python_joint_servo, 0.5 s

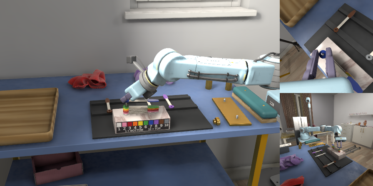R joints -39 84 -91 48 -100 -62 49, 839 129 117, 61 -41 -68, -58 -82 -2, 19. Torso joints 439. Camera 960 1059 547, -16 -90 -41, -99 17 1
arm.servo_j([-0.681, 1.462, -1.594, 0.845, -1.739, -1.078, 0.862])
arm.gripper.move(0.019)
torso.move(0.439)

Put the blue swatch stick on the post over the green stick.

arm.servo_j([-0.688, 1.477, -1.576, 0.876, -1.719, -1.038, 0.826])
arm.gripper.move(0.013)
